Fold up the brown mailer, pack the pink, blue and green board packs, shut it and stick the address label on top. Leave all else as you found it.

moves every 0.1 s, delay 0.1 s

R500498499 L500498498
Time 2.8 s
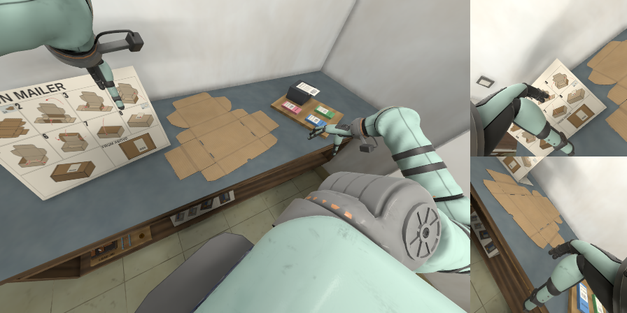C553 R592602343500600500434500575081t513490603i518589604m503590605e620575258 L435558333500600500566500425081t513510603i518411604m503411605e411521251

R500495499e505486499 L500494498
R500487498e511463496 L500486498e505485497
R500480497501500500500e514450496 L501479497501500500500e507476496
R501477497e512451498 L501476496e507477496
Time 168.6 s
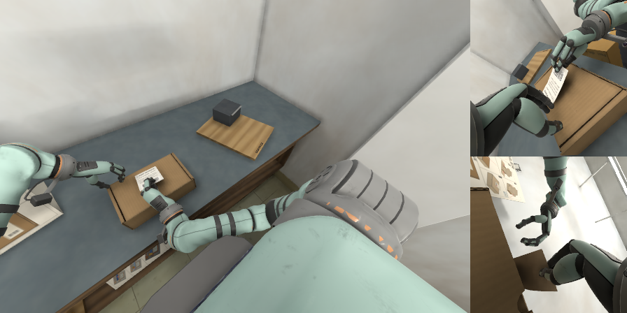C552 R442618311459542581445418515000t514537603i514544606m504542603e545623291 L413616311500600499425500434025t513480605i517442605m504442605e398586227

R503507497492500493500 L516501513
R501501498t498517492i502484493 L529505524
L534507529
L531509526
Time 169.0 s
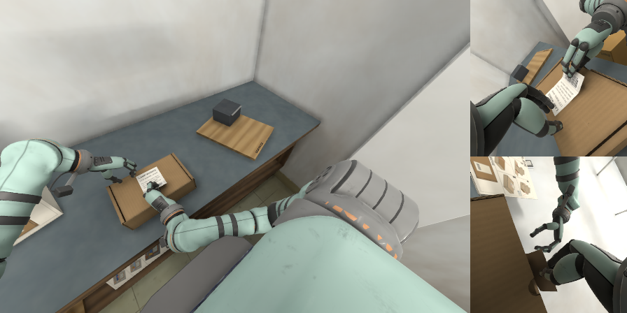C552 R443623310464555575437426524000t514537603i515545606m504542603e546623289 L420618318500600499425500434025t513480605i517442605m504442605e403586233

Rt496518491i498485493m500498499 L519513515
L508515505
L502512499
L500509498
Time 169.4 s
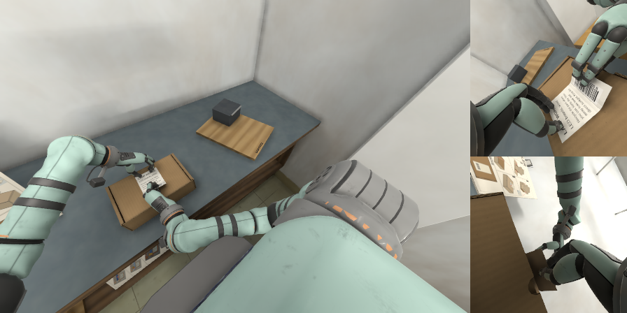C552 R443623309464555575438426525000t513537603i514544606m504542603e546623288 L429624325500600499425500434025t513480605i517442605m504442605e409587240

Rt498517492i502483493 L500507499t500501500
L500507499
Li501499501m499499501
Rt496517492i498484493
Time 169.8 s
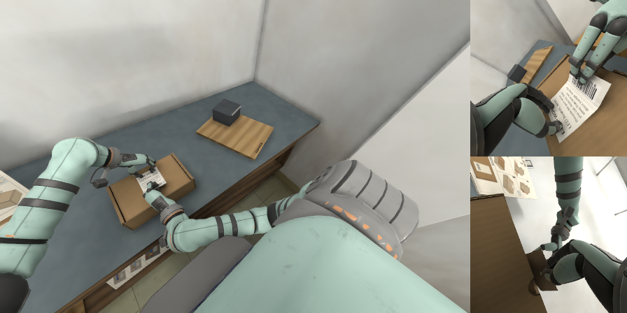C551 R443623310464555575438426524000t514537603i518545606m504543603e545623290 L428625326500600500425500434025t513480604i517443605m504442604e409588241

Rt496513494i498488495m500498499 Li501498501
Rt498505498i498496499m500499500
Rt499500499i499501500m500501500 Lt500500501i500497501
Rt499499500i499502500m500502500
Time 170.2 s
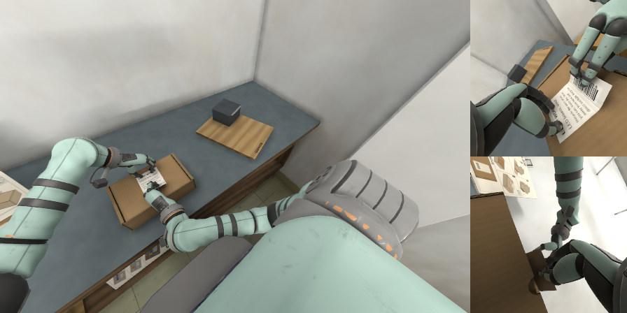C552 R443623310464555575438426525000t515535604i520545606m504542603e545623289 L428625326500600500425500434025t513480604i518443605m503443605e409588241

Rt500499500i500503500m500503500 Li500496501m500497502
Rt499499500i500504500m500504501
Rt499496500i500510500m500507501
Rt498493499i500514499m500507501
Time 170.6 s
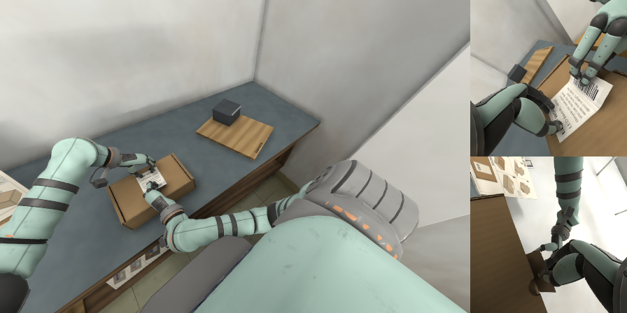C551 R443623310464555575438426524000t515532604i519545606m504544603e545623290 L428625326500600500425500434025t513480605i518442605m503442605e409588241

Rt498492500i499511500 Lt499501500i500496500
Rt497492500i499502499m500503501
Rt496493500m500502501
Rt495495500
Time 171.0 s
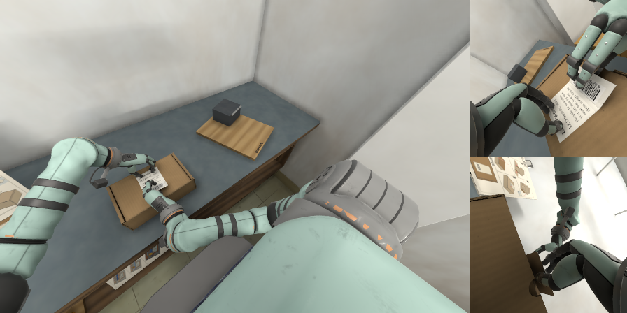C551 R443623310464555575438426524015t515526604i518557606m504551604e545623290 L429625326500600500425500434026t513480605i518440605m503442605e409588241

Rt495496500 Lm500497501
R501497501t494497500
Ri500499500 Li501500500m501496501
R502497500
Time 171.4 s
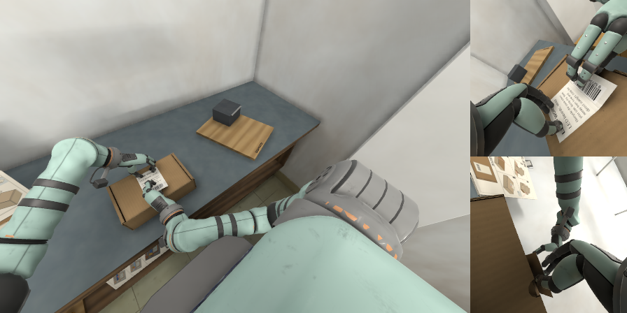C551 R442622310464555575438426524017t514524604i518553606m504552605e545623290 L429625326500600500425500434026t513480604i518439605m503442605e410588241

R502497500t495498501 Li500501500
Rt495499501 Li500502500
R502498500 L500507498500500500500
R504498498t495500500 Lm500497502
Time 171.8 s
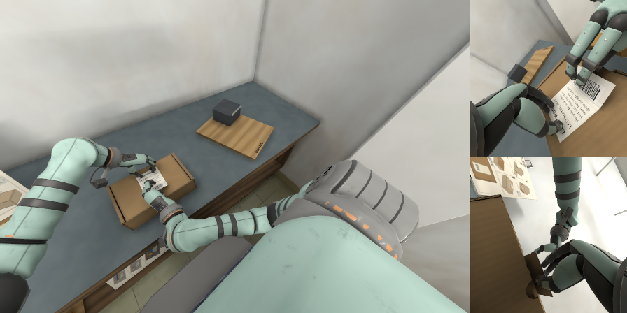C551 R443622310464555575438426524016t513523604i518552606m504552605e545623289 L429625326500600500425500434027t513480604i518439605m504441605e410588241

R507499495 L500507499t498502500i500503500
R509498492t496500500
R510497490 Lm499496502
R510497489t495500499 Lt498501501i499502500
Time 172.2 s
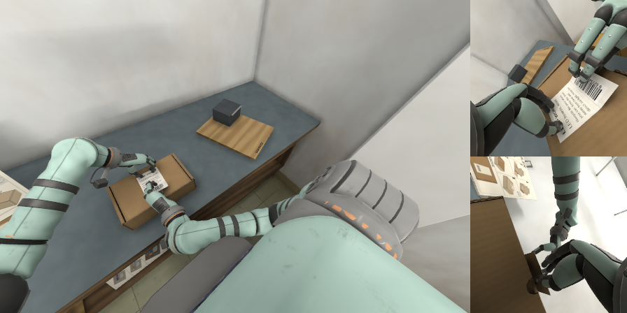C552 R444622308464555575438426524016t513524605i518552606m504552605e547624288 L429625326500600500425500434026t513481604i518441605m504442605e410588240

R509497489t497501499
R505499494t502502499 Lt498500501
Rt504502500
R499500501 Li500499500
